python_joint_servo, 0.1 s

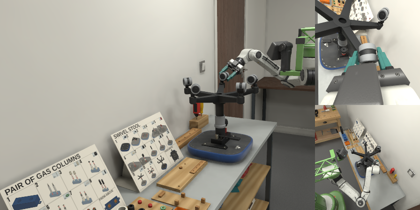R joints 68 73 -60 127 97 -66 -40, 830 12 419, 43 73 -53, 85 -13 51, 55. Torso joints 402. Base. Camera 180 1740 729, 55 -80 -25, -83 -55 -6
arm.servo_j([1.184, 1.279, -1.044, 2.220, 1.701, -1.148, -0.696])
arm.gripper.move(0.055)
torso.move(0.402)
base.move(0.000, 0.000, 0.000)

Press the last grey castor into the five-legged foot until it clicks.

arm.servo_j([1.184, 1.281, -1.045, 2.222, 1.696, -1.149, -0.691])
arm.gripper.move(0.078)
